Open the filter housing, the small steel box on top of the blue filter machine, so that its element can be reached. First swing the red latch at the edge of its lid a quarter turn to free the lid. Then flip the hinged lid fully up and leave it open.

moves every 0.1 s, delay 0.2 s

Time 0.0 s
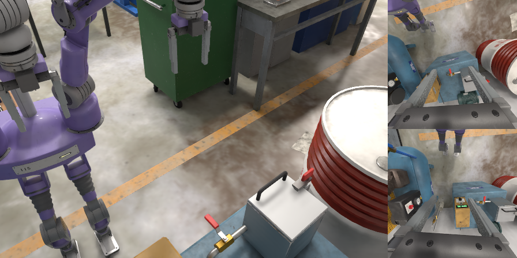C543 R418616379500600500586500550080e343599424 L495617436500600500586500550080e412595474

hold
L501501499500499500500
L504503497500498499500
L509509493499494497500
L516515489499489494500
L521519486499486492500
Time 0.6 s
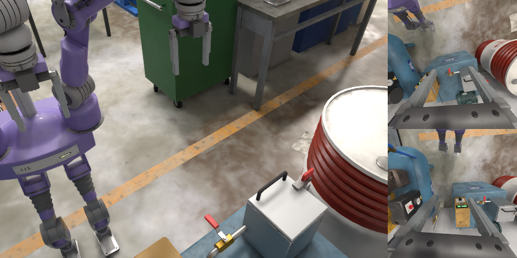C543 R418616379500600500586500550080e343599424 L497618435501600500585499553080e413595474

L523521484498485492500
L524522483498484492500
L524522484498484491500
L524522485498484491500
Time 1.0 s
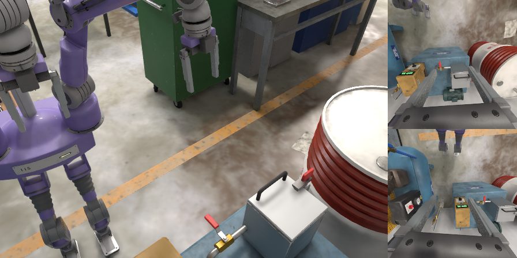C543 R418616379500600500586500550080e343599424 L507628427514599499569491572080e412595473

L523521485498484491500
L524522485499484492500
L524522486499485492500
L524523486498485491500
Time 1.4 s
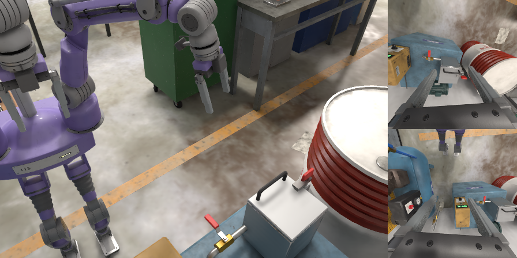C543 R418616379500600500586500550080e343599424 L516636422526597501550485585080e413596471

L523523487498484491500
L523523488498484492500
L524523488498484492500
L524523488498484491500
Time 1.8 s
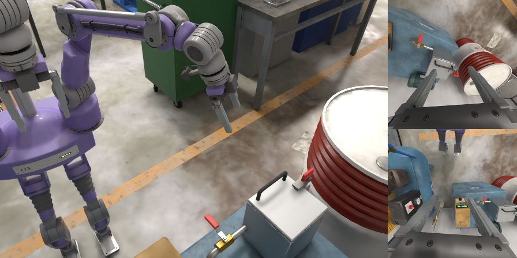C543 R418616379500600500586500550080e343599424 L527646416537593507526483595080e416598468

L523523490499484491500
L523524491499484491500
L523525491498484492500
L523525492498484492500
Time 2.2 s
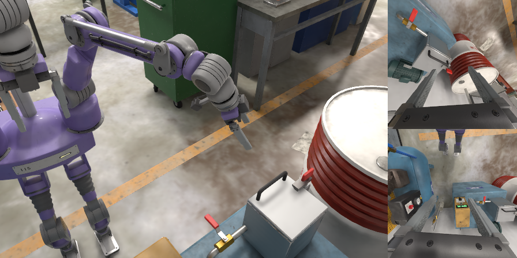C543 R418616379500600500586500550080e343599424 L539658410547587516497483599080e424604460

L522525493498484491500
L521526495498484491500
L521526497498485492500
L522526499499485492500
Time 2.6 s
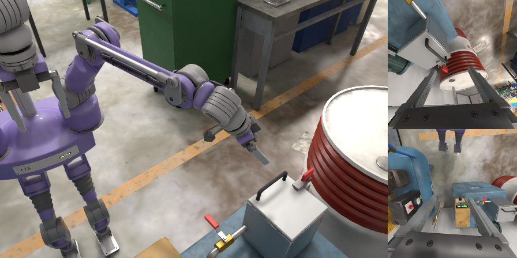C543 R418616379500600500586500550080e343599424 L548670407553581526471489595080e432613453

L521526501499484492500
L518525502498486492500
L514522504499488493500
L510517505499490495500
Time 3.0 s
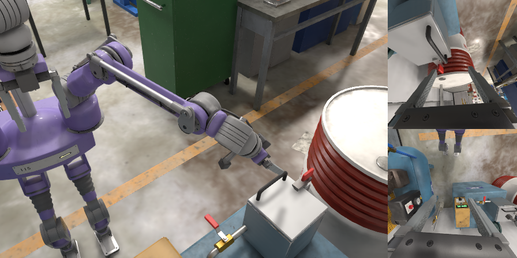C543 R418616379500600500586500550080e343599424 L557680407555576536451494587080e439622448

L507512504499493497500
L505507504500496498500
L502504502500498499500
hold
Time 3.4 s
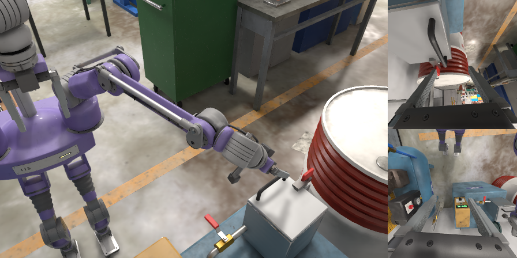C543 R418616379500600500586500550080e343599424 L561687409555572542439499580080e444630445

L500500500
hold
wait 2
L501503501
L504507503
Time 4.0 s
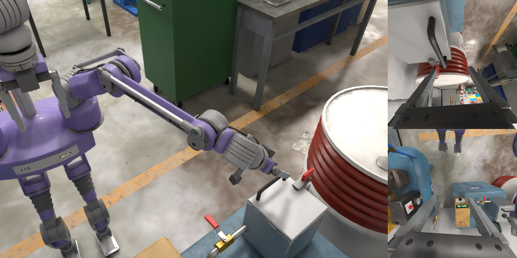C543 R418616379500600500586500550080e343599424 L561687410555572542439500579080e444631445

L508515507
L511522509
L512523509
L511520508
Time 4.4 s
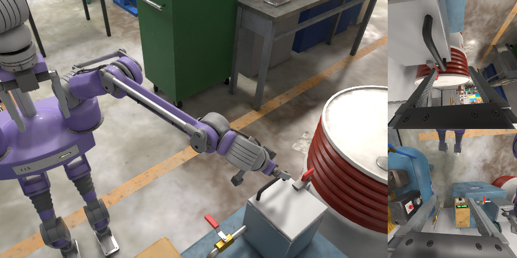C543 R418616379500600500586500550080e343599424 L564693412555572542439500579080e446633446

L509515505
L508509501
L510504496501504499500
L512501493502509498500
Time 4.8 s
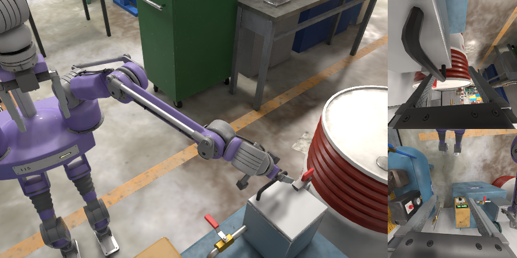C543 R418616379500600500586500550080e343599424 L568700414555572542439500579080e449637446

L516500492502514498500
L518500494503517497500
L519500495503518497500
L519500495503518497500
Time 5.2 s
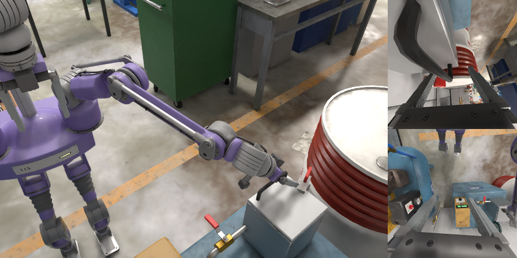C543 R418616379500600500586500550080e343599424 L573700412562570535452498588079e450638446

L520500496503518497500
L520500496502517496500
L519500498502517496500
L518500500502518497500
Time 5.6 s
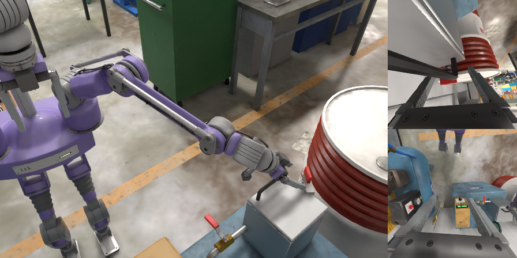C543 R418616379500600500586500550080e343599424 L581700410573565520477496597079e449634449

L518501502502517497500
L517501504502514496500
L513501504502508498500
L508501504
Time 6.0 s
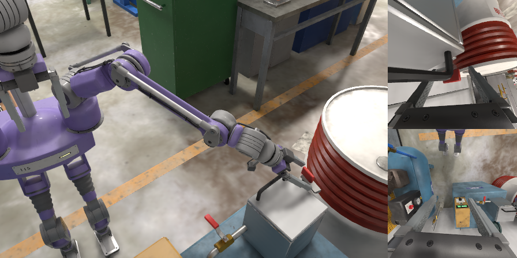C543 R418616379500600500586500550080e343599424 L588699410579561501503495600080e450631454

hold
hold
L502502503
hold
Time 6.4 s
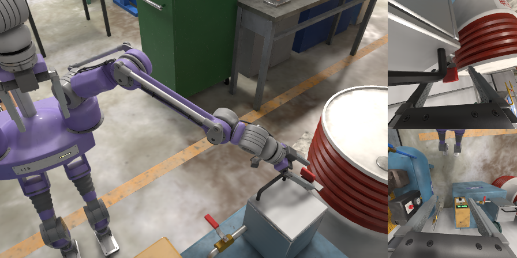C543 R418616379500600500586500550080e343599424 L590699410580560497508494599080e451631455

L502501503
L497496503500500499500
L490489503500502499485
L477478500499508498500
L464470498497513496460
L455471499496515495469
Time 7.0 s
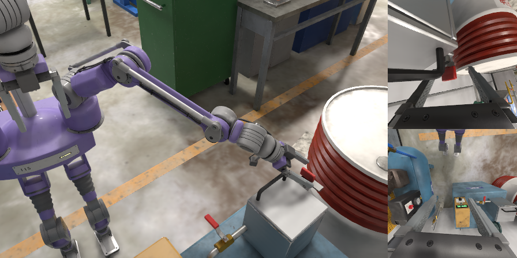C543 R419616379500600500586500550080e343599424 L589697411580560496510494599078e449628456

L451477501496516495460
L450487501496516495471
L452497500496516495478
L460507498496514496500
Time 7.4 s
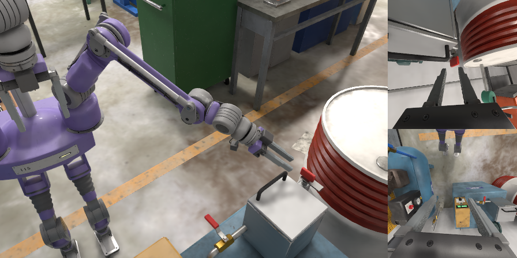C543 R418616379500600500586500550080e343599424 L570685411581553475531497595022e434609464

L470513496497511497500
L482517493498509498500
L494519490499508498500
L507520486499507498500
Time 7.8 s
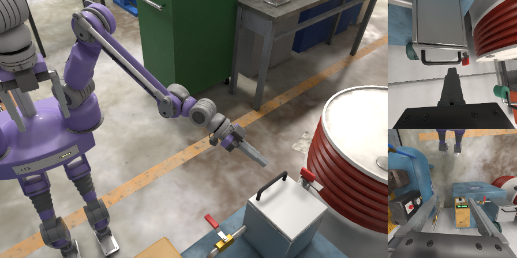C543 R418616379500600500586500550080e343599424 L552687410577546456549500587000e426603468

L517520482498506499500
L520517482499504499500
L518512485
L511506491
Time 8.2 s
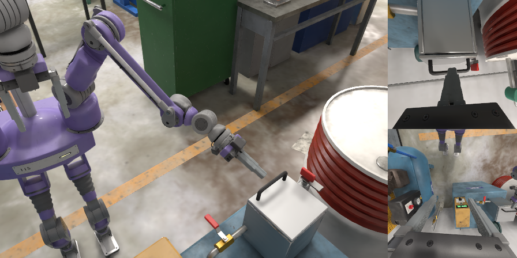C543 R418616379500600500586500550080e343599424 L555696403573542447559500581000e437611464

L505502496
L502501499
hold
hold
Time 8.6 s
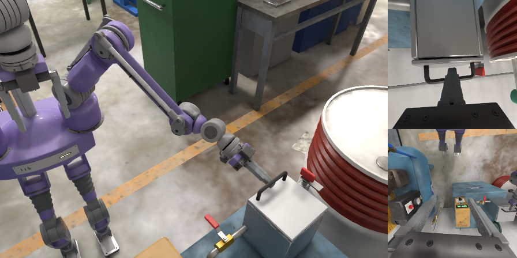C543 R418616379500600500586500550080e343599424 L559699400573542446559500581000e439614463

hold
L500497500
L501493499
L503486496
L505478493
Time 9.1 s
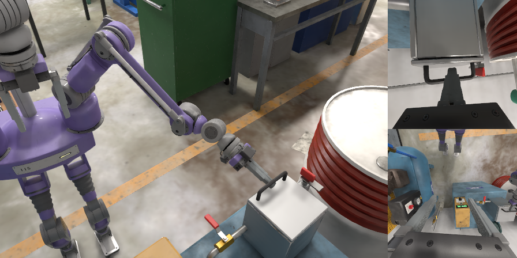C543 R418616379500600500586500550080e343599424 L560699400573542446559500581000e439613463

L508473489
L509473488
L504476494
L497480504
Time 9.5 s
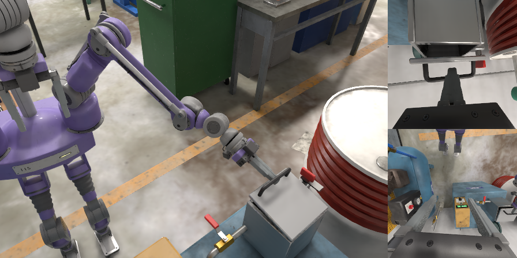C543 R418616379500600500586500550080e343599424 L562690398573542447559500581000e437611463

L487486517
L479494525
L478507526
L484519520
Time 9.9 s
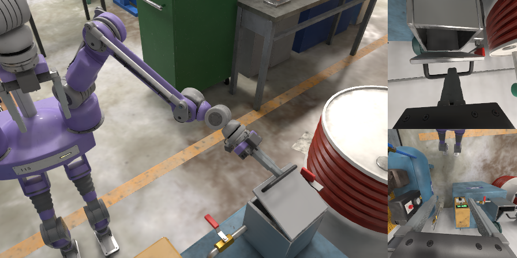C543 R418616379500600500586500550080e343599424 L559682401573542447559500581000e430605467

L495527507
L505529494
L514519482
L519505475
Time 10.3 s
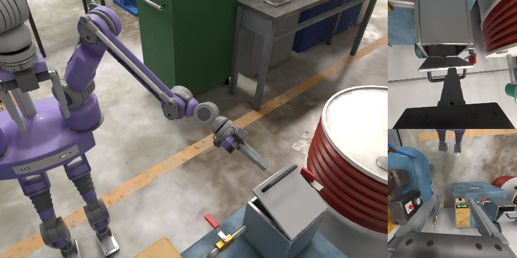C543 R418616379500600500586500550080e343599424 L554691407573542446559500581000e433607467

L519487475
L518472477
L519465476
L522465473
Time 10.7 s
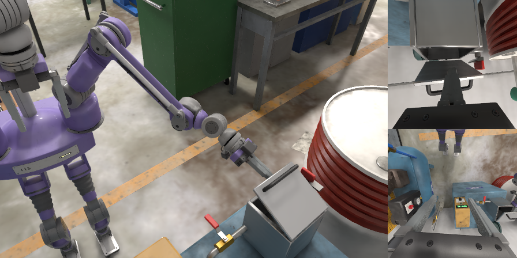C543 R418616379500600500586500550080e343599424 L562690397573542446559500581000e436611463

L525470468
L528477465
L529485463
L528491465
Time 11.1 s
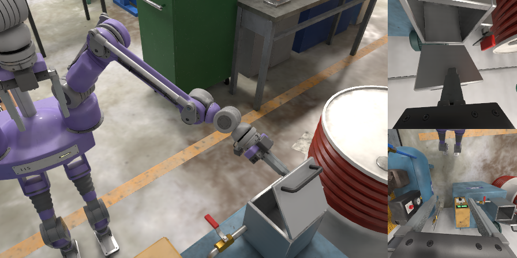C543 R418616379500600500586500550080e342599424 L571676386573542447559500581000e439614460

L521497473
L514501482
L508502489
L504501494
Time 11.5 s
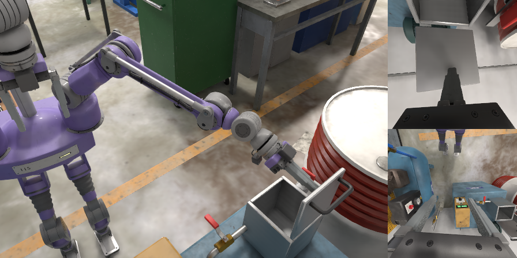C543 R418616379500600500586500550080e342599424 L581672374573542447559500581000e446624455

L502502497
hold
hold
L497499500
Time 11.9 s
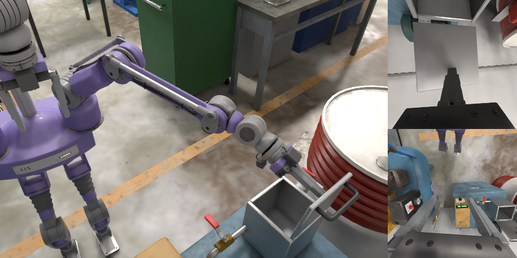C543 R418616379500600500586500550080e343599424 L582672372573542446559500581000e447626454

L491496505500500501526
L482490512
L474484520500500500540
L471482522500500500540
L473484520500500500540
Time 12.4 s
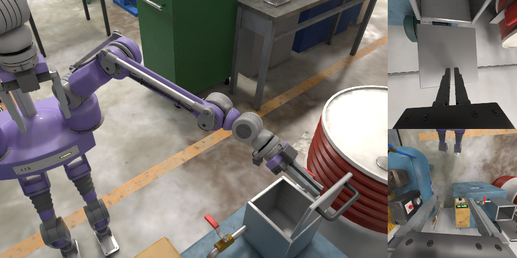C543 R419617379500600500586500550080e343599424 L578670375573542446559500581016e443620456

L481490514500500500535
L490495508
L497498503
hold
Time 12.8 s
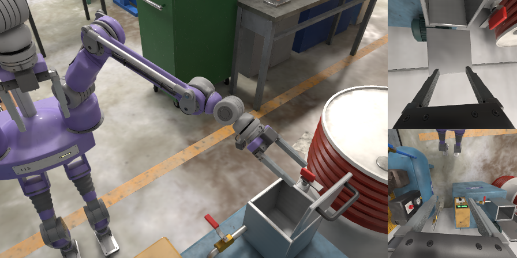C543 R418616379500600500586500550080e343599424 L566663383573542446559500581080e432608462

L500500500
hold
hold
hold
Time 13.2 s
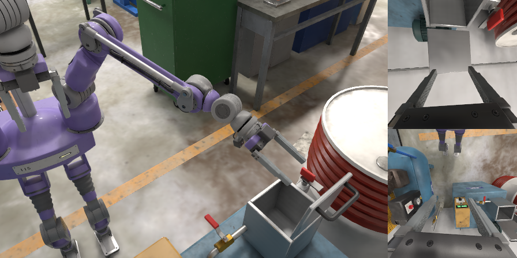C543 R418616379500600500586500550080e343599424 L566663384573542446559500581080e431608463

hold
hold
hold
hold
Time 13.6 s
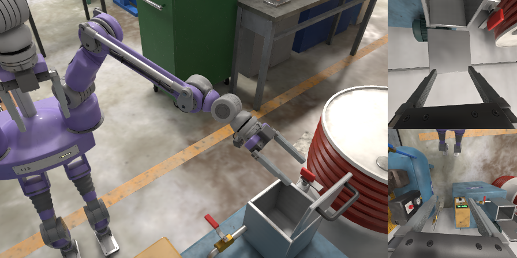C543 R418616379500600500586500550080e343599424 L566663384573542446559500581080e431608463

hold
hold
hold
hold
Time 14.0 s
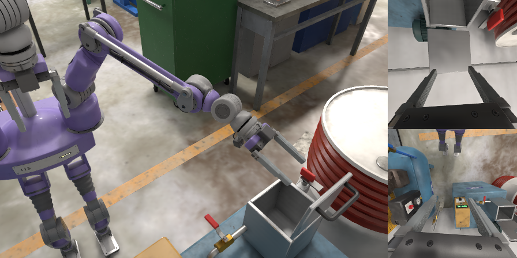C543 R418616379500600500586500550080e343599424 L566663384573542446559500581080e432608463

done
